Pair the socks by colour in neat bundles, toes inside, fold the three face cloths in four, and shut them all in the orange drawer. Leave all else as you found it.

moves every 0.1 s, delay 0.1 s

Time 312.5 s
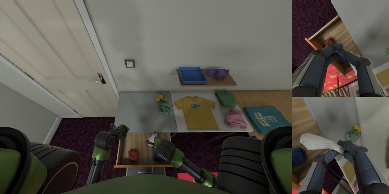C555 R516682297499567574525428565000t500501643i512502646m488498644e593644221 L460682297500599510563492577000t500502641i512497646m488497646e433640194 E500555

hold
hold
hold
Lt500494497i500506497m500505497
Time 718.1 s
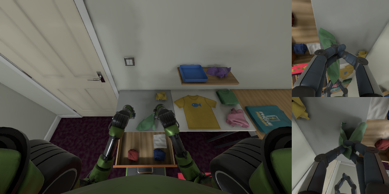C555 R518673337483595527501527404000t500505641i512517643m488507648e561654229 L474674336517595527499473596000t500498641i512505642m488503644e435653226 E500555

R500482529496500500500 L500482531496500500500t500509503
R500483529496500500500 L500483531496500500500
R500483529496500500500 L500483531497500500500t500509503
R500484529496500500500 L500483530497500500500t500509502
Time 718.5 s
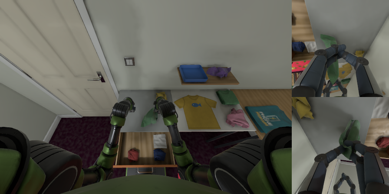C555 R518668347483596522501523403000t500505641i512517643m488507648e555656242 L474668346517596522500478597000t500498641i512505642m488503643e441656240 E500555

R500485528497500500500 L499483528497500500500
R499486525497500500500 L500485526497500500500m500490504
R500487521 L500487522497500500500
R500489516498500500500 L500490517i500488506
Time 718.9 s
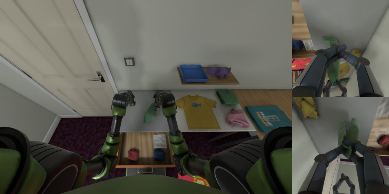C555 R518663356483597518501519402000t500505641i512517643m488507648e551655255 L474664355518597519500481598000t500499640i512506641m488504643e445655253 E500555

R500493510 L500493510t500509503
Lt500509502
hold
Lt500509502
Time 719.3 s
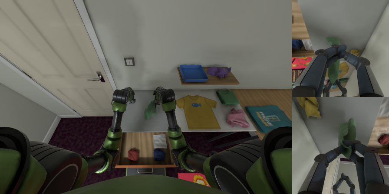C555 R518661359483597517501517402000t500505641i512517643m488507648e549654261 L474662359517597517500483598000t500500639i512507641m488505642e446655260 E500555

Lt500509502
L500499499
Lt500509503
hold
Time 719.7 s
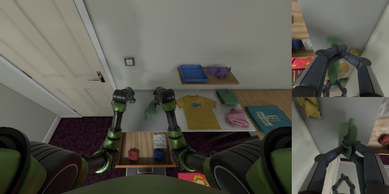C555 R518661359483597517501517402000t500505641i512517643m488507648e549654261 L474662359517597517500483598000t500501639i512508641m488505642e446655260 E500555

Lt500508503
Lm500488506
L500499498
Li500486507
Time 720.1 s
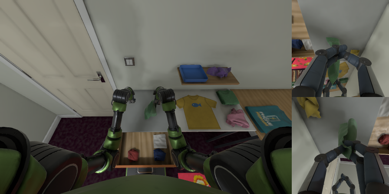C555 R518661359483597517501517402000t500505641i512517643m488507648e549654261 L474661359517597517500483598000t500501639i512508641m488505642e446655260 E500555

hold
hold
hold
hold
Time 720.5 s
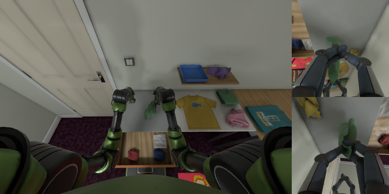C555 R518661359483597517501517402000t500505641i512517643m488507648e549654261 L474661359517597517500483598000t500501639i512508641m488505642e446655260 E500555

hold
hold
hold
Lt500507503
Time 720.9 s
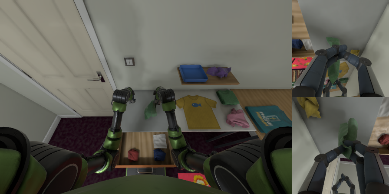C555 R518661359483597517501517402000t500505641i512517643m488507648e549654261 L474661359517597517500483598000t500501639i512508641m488505642e446655260 E500555

hold
hold
hold
hold
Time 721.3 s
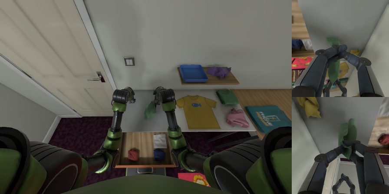C555 R518661359483597517501517402000t500505641i512517643m488507648e549654261 L474661359517597517500483598000t500501639i512508641m488505642e446655260 E500555

hold
hold
Lt500507503
R500500499 L500498499
Re501496498 L500495499e500495502
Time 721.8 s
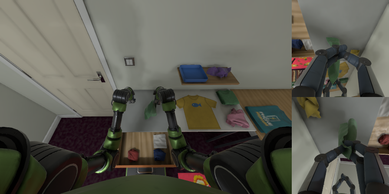C555 R518661359483597517501517402000t500505641i512517643m488507648e549654261 L474661359517597517500483598000t500501639i512507641m488505642e446655260 E500555

Re501492495 L500491499e500491501
Re502487493 L500486499e500486501
R500500498e503484491 L500483499e500483501
Re503481490 L500479499e500479501
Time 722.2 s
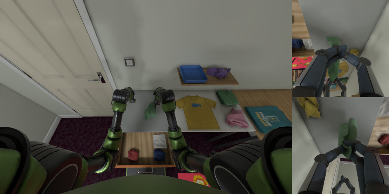C555 R518663359483597517501517402000t500505641i512517643m488507648e549654260 L474661359517597517500483598000t500501639i512507641m488505642e446654260 E500555

Re503478490 L500476499e500476501
Re503476489 L500474499e500474501
Re503474489 L500473499e500473501
Re503474490 L500473499e500472501
